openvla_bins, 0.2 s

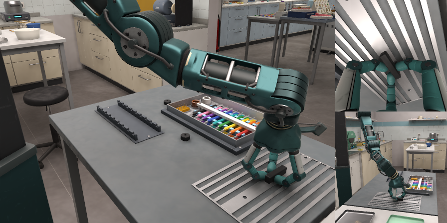R 230 151 625, 1 91 42, -40 39 -83, 17, tips 0 -16 135, 17 10 136, -14 8 136. Base. Camera 402, -2 -91 -42

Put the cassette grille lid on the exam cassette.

128 128 128 128 128 128 4 128 128 128 127 127 128 129 128 128 128 128 128
